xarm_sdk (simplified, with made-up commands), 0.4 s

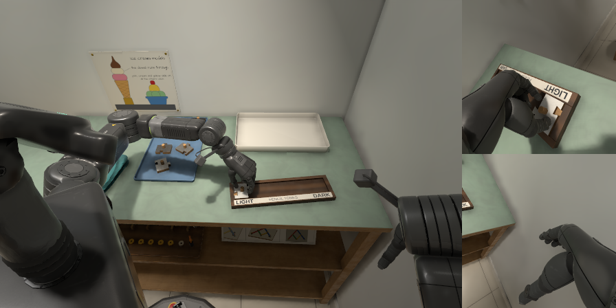R 544 -233 236, 0 0 -100, 100 0 0, 96, tips 15 -12 123, 21 106 124, 4 106 125, -13 107 122, -28 104 102. L 457 181 40, 2 -2 -100, -47 88 -3, 20, tips 15 -22 124, 15 -71 126, 7 -43 72, -10 -41 65, -21 -39 59. Base. Camera 165 -251 693, 37 63 -69, 85 -53 -3
right.set_servo_cartesian([543.9, -232.8, 236.1, -179.9, 0.1, 90.0])
right.set_gripper_position(850)
right.move_thumb(14.9, -12.0, 123.1)
right.move_index(21.1, 105.6, 124.2)
right.move_middle(3.9, 106.3, 125.3)
right.move_ring(-12.5, 106.7, 121.6)
right.move_little(-28.2, 104.3, 102.2)
left.set_servo_cartesian([456.8, 181.4, 40.1, -178.3, 0.6, -152.1])
left.set_gripper_position(176)
left.move_thumb(14.7, -22.3, 124.4)
left.move_index(14.9, -71.4, 125.6)
left.move_middle(6.6, -43.0, 71.6)
left.move_ring(-10.2, -41.3, 64.6)
left.move_little(-21.2, -39.4, 59.1)
base.move(0.0, 0.0, 0.0)

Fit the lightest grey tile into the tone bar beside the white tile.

right.set_servo_cartesian([543.8, -232.7, 236.1, -179.9, 0.0, 90.0])
left.set_servo_cartesian([455.7, 183.3, 57.3, -178.3, 0.6, -152.1])
left.set_gripper_position(178)
left.move_thumb(14.7, -22.4, 124.4)
left.move_index(14.8, -71.2, 125.6)
left.move_middle(6.6, -43.0, 73.8)
left.move_ring(-10.2, -40.3, 65.5)
left.move_little(-20.8, -39.5, 59.4)
base.move(0.0, 0.1, 0.0)
